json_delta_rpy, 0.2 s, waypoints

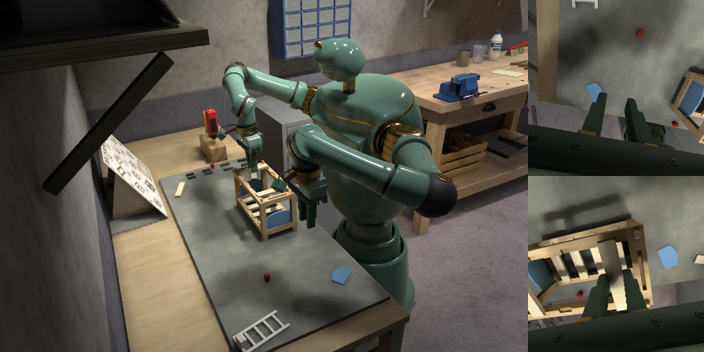R 448 -76 168, -3 7 -100, -1 -100 -7, 21. L 462 308 199, 0 0 -100, 0 -100 0, 27. Base. Camera 852 991 763, -33 -81 -48, -91 41 -7

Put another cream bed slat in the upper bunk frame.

{"right": {"position": {"x": 0.6, "y": 0.1, "z": -1.5}, "rotation": {"roll": 0.1, "pitch": 0.0, "yaw": 0.0}, "grip": 0.00}, "left": {"position": {"x": -0.3, "y": 0.6, "z": 0.0}}, "base": {"forward": -0.1, "left": 0.0, "turn_left": 0.0}}
